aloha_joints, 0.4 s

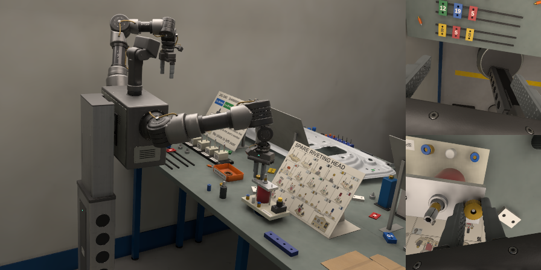R joints 112 35 -119 100 -71 15 127, 538 -293 142, 0 0 -100, -43 90 0, 23. L joints -7 147 25 102 -84 57 123, 389 419 462, 0 0 -100, 0 -100 0, 110. Torso joints 748. Base. Camera -649 -1840 961, 47 82 -32, 88 -47 7
[-0.127, 2.560, 0.436, 1.779, -1.461, 0.988, 2.141, 1.00, 1.952, 0.615, -2.079, 1.748, -1.244, 0.256, 2.223, 0.21, 0.748, 0.000, 0.000, 0.000]

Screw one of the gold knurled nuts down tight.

[-0.127, 2.560, 0.436, 1.779, -1.461, 0.988, 2.141, 1.00, 1.951, 0.614, -2.078, 1.746, -1.244, 0.256, 2.223, 0.34, 0.748, 0.000, 0.000, 0.000]
